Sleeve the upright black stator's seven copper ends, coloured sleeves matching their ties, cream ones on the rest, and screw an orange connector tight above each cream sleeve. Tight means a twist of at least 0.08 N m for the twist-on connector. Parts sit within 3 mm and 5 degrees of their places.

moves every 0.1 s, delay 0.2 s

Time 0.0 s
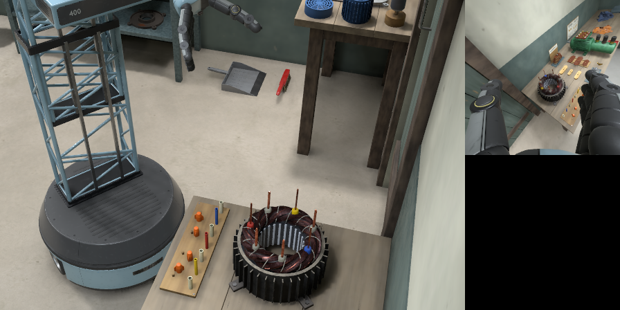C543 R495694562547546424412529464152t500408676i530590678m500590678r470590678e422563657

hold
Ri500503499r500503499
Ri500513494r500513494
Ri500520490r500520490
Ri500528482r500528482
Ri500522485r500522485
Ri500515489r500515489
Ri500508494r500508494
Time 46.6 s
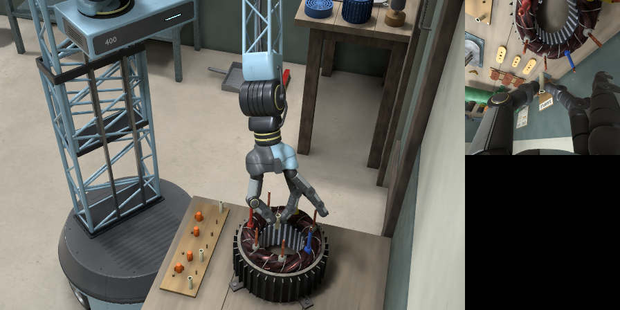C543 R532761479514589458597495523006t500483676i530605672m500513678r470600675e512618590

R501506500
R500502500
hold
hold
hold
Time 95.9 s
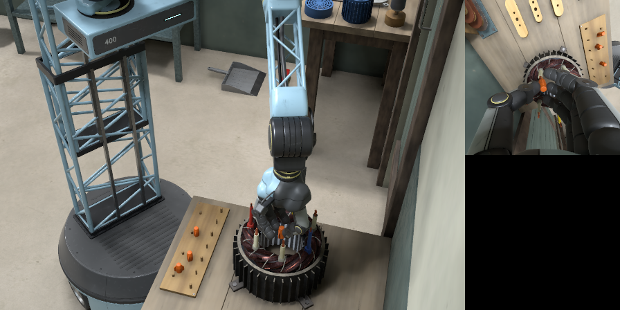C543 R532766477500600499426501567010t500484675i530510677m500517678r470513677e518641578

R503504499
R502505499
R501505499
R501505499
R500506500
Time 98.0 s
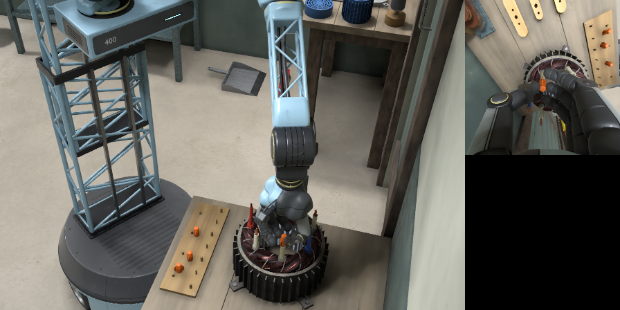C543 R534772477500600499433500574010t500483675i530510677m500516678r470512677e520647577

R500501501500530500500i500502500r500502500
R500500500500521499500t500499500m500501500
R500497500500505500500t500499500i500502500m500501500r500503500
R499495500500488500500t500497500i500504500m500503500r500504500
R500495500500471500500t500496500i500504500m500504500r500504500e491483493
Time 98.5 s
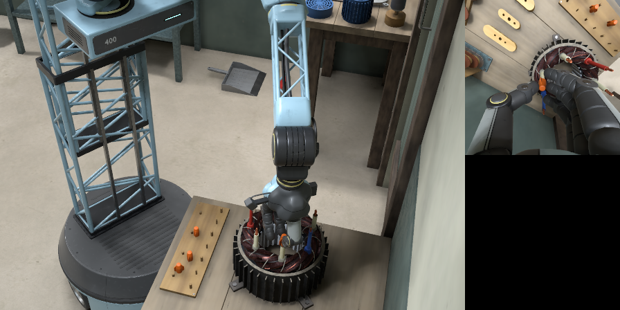C543 R534772477500600499476501597013t500481676i530511677m500518678r470514677e522650580

R500497499500461500500i500504500
R500499499500456500500t500498500i500506501r500503501
R500500500500455500500r500503501
R500500500500455501500i500504501r500503501
R500499499500455501500i500503501
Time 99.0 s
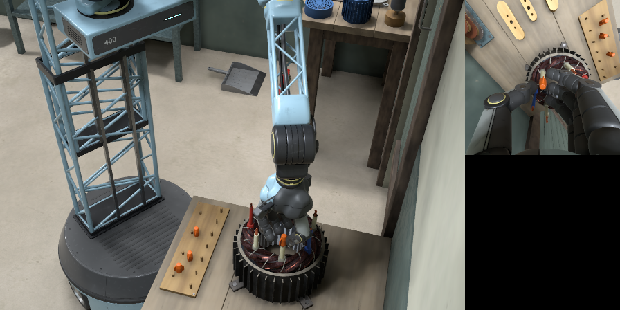C543 R534771477500600500419501559021t500477676i530518677m500521678r470519677e517642575

R500500500500454500500
R499500500500453500500
R499499500500453500500
R500499500500454500500
R500500500500454500500
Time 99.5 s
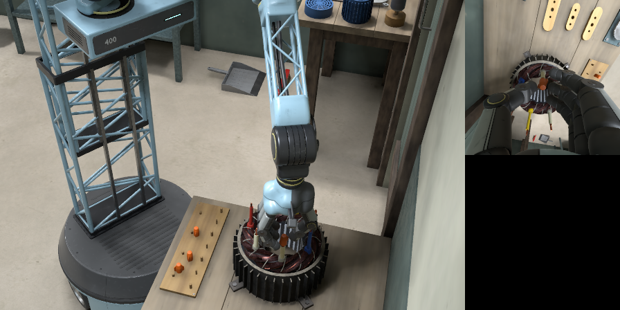C543 R534771477500600499402500479021t500477676i530521678m500521678r470520678e512636570

R500500500500453500500
R500500500500453501500
R500500500500452501500
R500500500500451500500
R499501500500452500500
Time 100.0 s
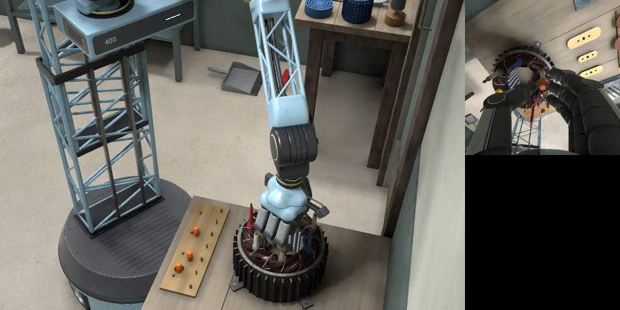C543 R534771477500600499452499412021t500477676i530521678m500521678r470520678e505631565

R499502500500455500500t500502500i500498500m500497500r500498500
R500504500500466500500t500505500i500495500m500494500r500496500
R500506500500478500500
R500505500500490500500t500505500i500495500m500494499r500495500
Rt500501500i500500499m500499499r500501500
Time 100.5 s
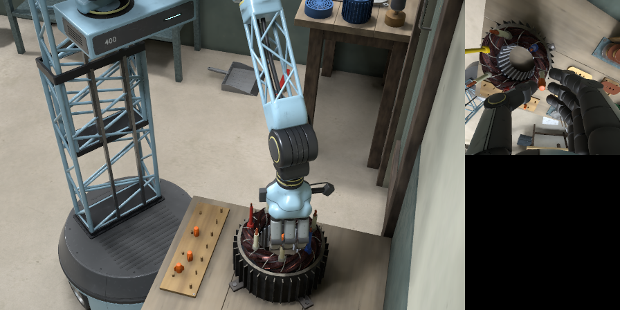C543 R534773477500600499519499402014t500480676i530517678m500517679r470518678e499628559

Rt500504498i500499499m500498499r500499499
Rt500507497i500498499m500496498r500498499
R500501499501505500500t500509496i500497499m500495498
R500500499500521500500r500497499
R500501499500537500500i500498499m500494498
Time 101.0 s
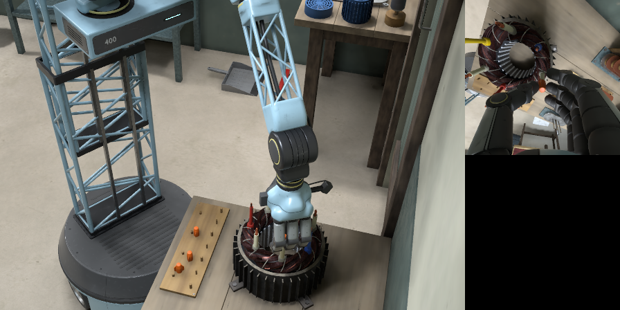C543 R534773477500600500519500402011t500482675i530514677m500516678r470515677e499629558

R500500499500546500500e512507510
R500500498500549499500
R500500498500550499500i500499500
R500500499500549500500e518513516
R500501499500549500500
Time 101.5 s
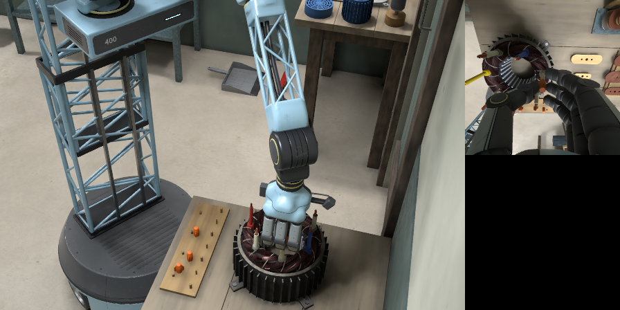C543 R534773477501600500453500412011t500482675i530513676m500516678r470513676e505632564

R499500498500549499500
R499500498500548499500
R499500498500547500500
R499500499500547500500
R499500499499547500500
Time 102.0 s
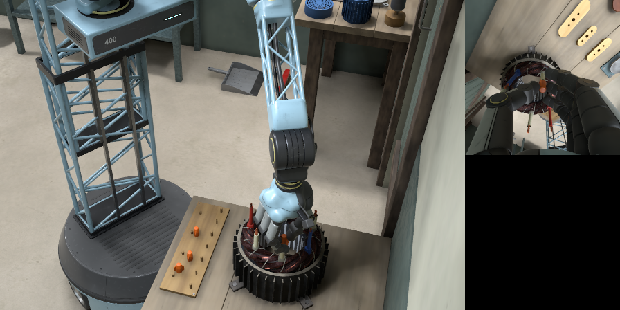C543 R534773477501600500402501479011t500483675i530512676m500517678r470513676e513639570

R499500499499546500500t500507498
R499501499500546499500e513517513
R498501499500548499500e520530519
R498501500500549500500t500506498r500499500e527546527
R499501500500548500500t500502499m500497499e524548526
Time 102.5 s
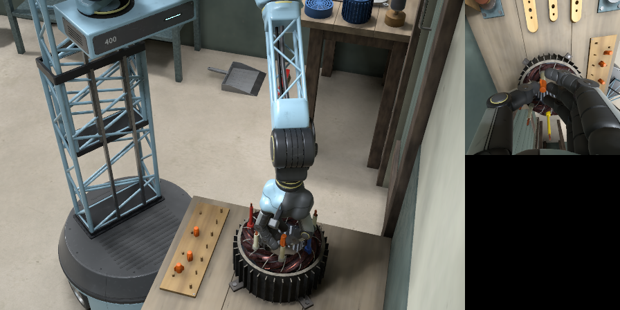C543 R534773477501600499425501566011t500483675i530512676m500517678r470513676e520648578

R500501500500545499500t500500499m500501500r500501500
R499500500500541499500t500499500i500501500
R499500500500532500500t500499500i500502500m500501500r500502500
R500500501500520500500t500499500m500501500r500502500
R501496501500503500500t500497500i500503500m500502500r500503500
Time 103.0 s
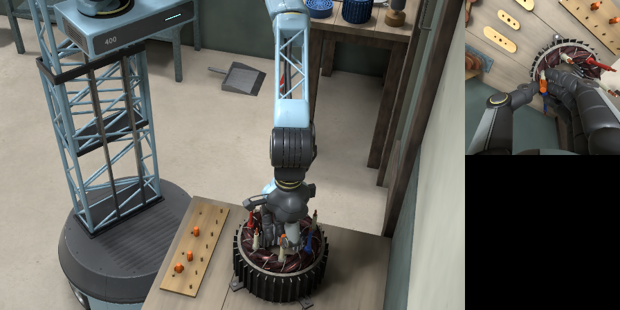C543 R533773477501600499487501599014t500482675i530512676m500519678r470514676e527661585

R500492500500486500500t500497500i500503500m500502500r500503500
R500493500500471500500t500497500i500503500e498492498
R500498500500462500500i500504501r500503501e498495497
R500500499500458501500t500498501i500504502r500503502
R500499499500457501500
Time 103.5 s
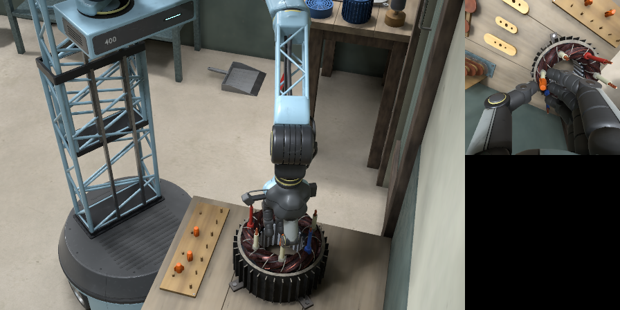C543 R534771477501600499463501593019t500479675i530517676m500521678r470517676e526659585

R500499500500457500500i500503501r500502501e492481491
R499500500500455500500t500499500e482464481
R500500499500454500500r500501500e474455474
R500498499499455500500e478465478
R501498500500455500500
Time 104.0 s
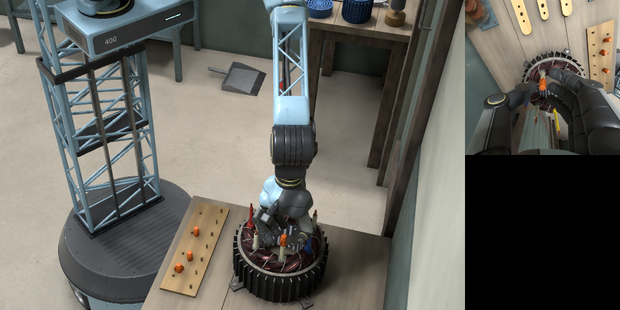C543 R534772477501600499407501537021t500477676i530521678m500521678r470520678e519646577

R501500501500455501500
R500500500500454501500
R499500500500454500500
R500499500500454500500
R500499500500454500500
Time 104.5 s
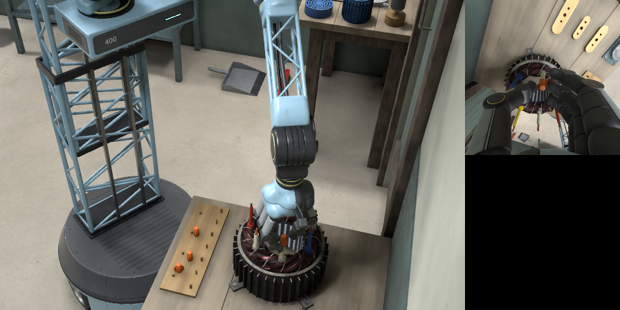C543 R534771477501600500410501456021t500477676i530521678m500521678r470521678e513638571

R500500501500454501500
R499500500500453501500
R500501500500452500500
R499502500500455500500t500502500i500498500m500497500r500497500
R500505500500465500500t500505500i500495500m500494500r500495500
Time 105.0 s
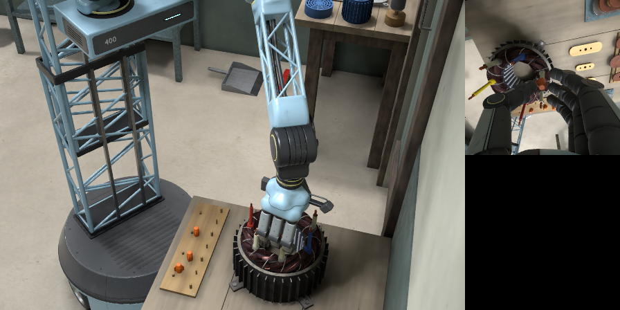C543 R534771477500600500466500406021t500477676i530521678m500521678r470521678e507632565

R500507501500477500500r500495500
R500505500500489500500t500505500i500495500m500494500r500495500
Rt500501500i500500499m500499500r500499500
R499500500500500500500t500504498i500499499m500498499r500499499
Rt500508497i500498499m500496498r500498499
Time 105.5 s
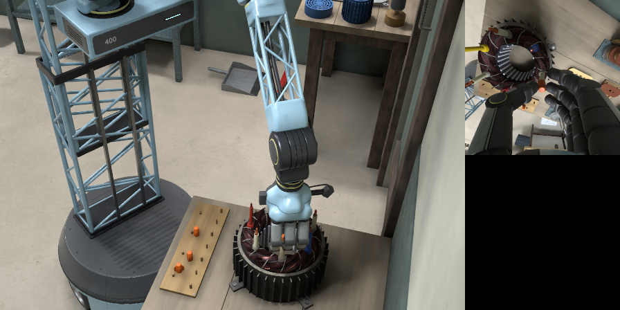C543 R534773477500600500512500401013t500480676i530516678m500516679r470515678e504631562

R499501500500504500500t500509496i500497499r500497498
R499501499500519500500t500509497i500496499m500494498r500496499
R499501499500534500500
R500500499500544500500
R500500499500547500500
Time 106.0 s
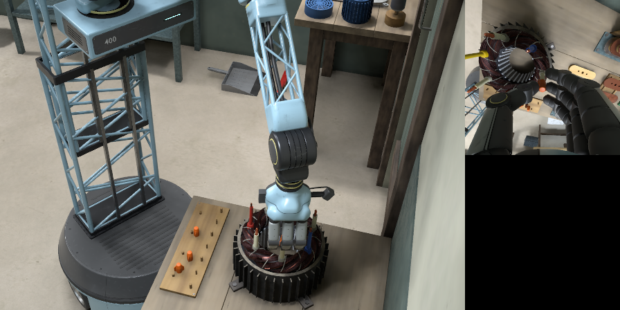C543 R534774477500600500479500402011t500482675i530512676m500516678r470511677e506633564

R499501498500548500500m500493498e516515514
R499501499500548500500i500499500
R499501499500547500500
R499501499500547500500r500499500
R499500499500546500500
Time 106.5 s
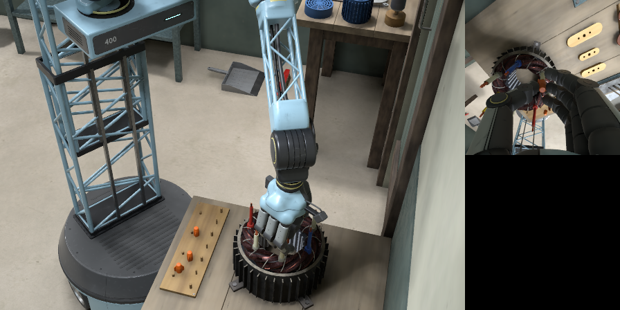C543 R534774477500600500417500444011t500482675i530511676m500516678r470511677e513639570

R499501499500546500500
R499501499500546500500
R499500499500546500500t500508497
R498501499499546500500m500492497e511515511
R498501500499546500500e518528519
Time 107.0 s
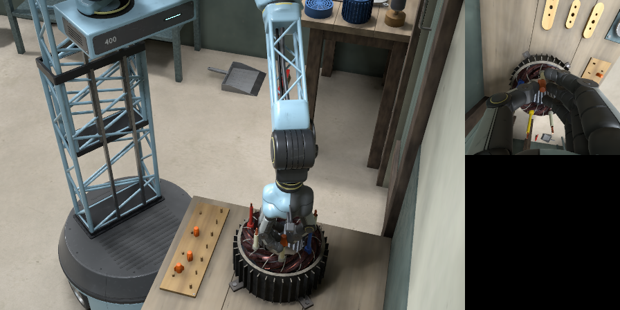C543 R534774477500600500405500532011t500482675i530511676m500516679r470510677e518646575

R499501500500545500500e519534521
R500501500500544500500e514528515
R499501500500544499500t500506498m500495499e509520510
R499500500500544499500t500501500m500498500e507517508
R499501501500544500500t500499500m500499500
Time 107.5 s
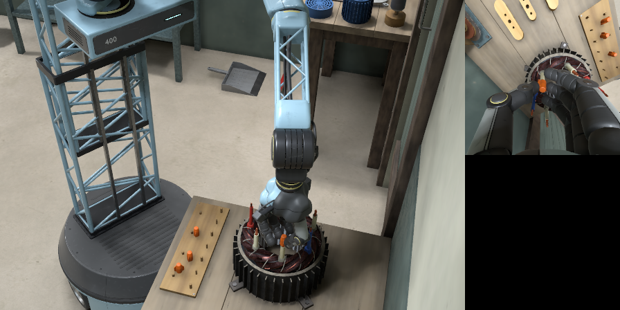C543 R534774477501600500450501587011t500482675i530511676m500517678r470510677e525658583

R499501500500538500500t500499500i500501500m500500499r500501500
R499501500500528500500t500499500i500502500m500501500r500502500
R500498500500512500500t500499500m500501500
R500493500500495500500t500496500i500505500m500504500r500505500
R500492500500478500500t500495499i500504500r500504500e494481494
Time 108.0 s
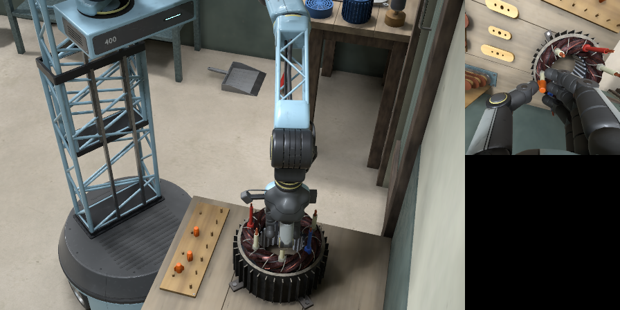C543 R533773477500600499503501600015t500480676i530513676m500518679r470511677e527662585

R499495500500464500500t500497500i500505501r500506501e486465485
R500498499500457500500t500499500i500504501m500501500r500506501e485467484
R500499499500455500500i500504501r500505501
R501500500500456500500i500503501r500504501
R501500501500456500500
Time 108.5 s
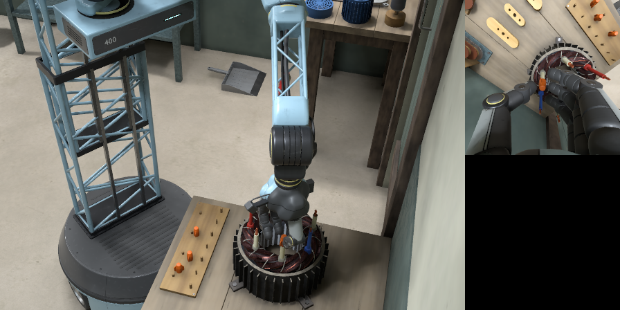C543 R533772477501600500445501584022t500477675i530518677m500521678r470519677e522650580

R499499500500455500500
R499499499500455501500
R500500500500456501500i500501500
R501500500499456500500
R499500500500455500500
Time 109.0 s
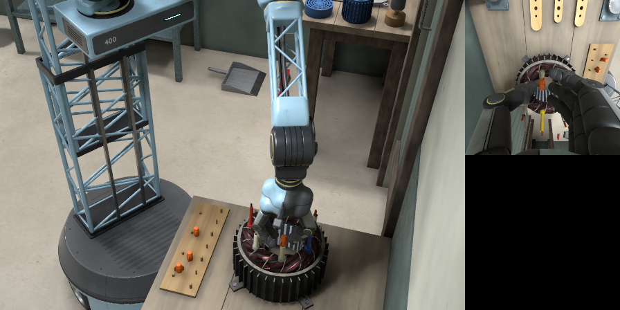C543 R534772477500600500402500518021t500477676i530520678m500521678r470520678e518645576

R499499500500455500500
R500499499500455500500
R500500500500455500500
R500500500500454500500
R500499500500453500500
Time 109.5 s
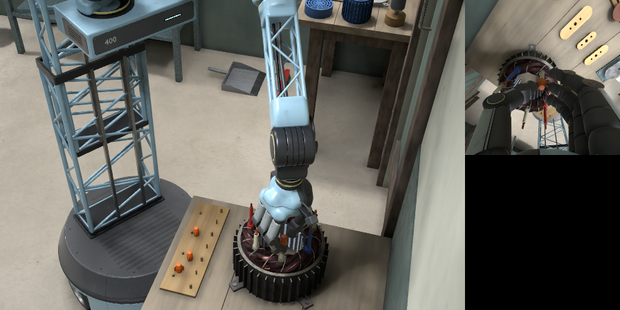C543 R534772477500600500420500440021t500477676i530521678m500521678r470521678e513638571

R500500500500453500500
R500500500500454500500e483486485
R499501500500454500500m500498499r500499500
R499503500500462500500t500503500i500496500m500495499r500496500
R499507500500473501500t500504500m500494499r500495500e484494484
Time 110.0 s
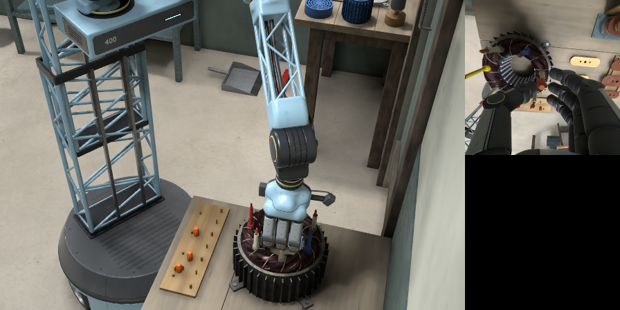C543 R534772477500600500492500400021t500477676i530521678m500521678r470521678e506632564

R501507501500485500500i500496500m500495500r500495500e484494484
R500502499500494500500t500504500i500496500m500496500r500496500e490496490
Rt500501500i500501500m500501500r500500499
R500500500t500504498i500499499m500499499r500499499
Rt500508497i500498499m500497499r500498499
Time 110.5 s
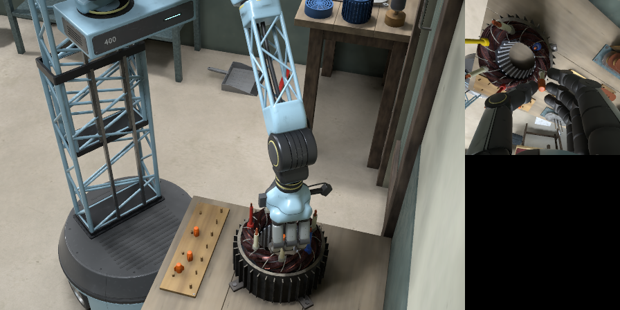C543 R534774477500600500519500402013t500480676i530516678m500516678r470515678e500630559

R499500500500512499500t500508497i500496499m500496499r500497499
R500499500500527499500t500508497m500495498r500497499
R500499500500539500500t500508497r500497499
R500499499500546500500i500498500m500494498
R500499499499548500500
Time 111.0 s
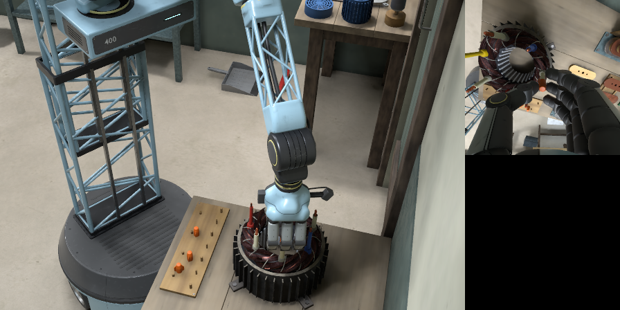C543 R534774477500600500486500401012t500482675i530513677m500516678r470512676e503631561

R500499499499549500500
R501499499500548500500t500508497
R501500499500548500500
R500500499499547500500r500499500
R500499500499547500500
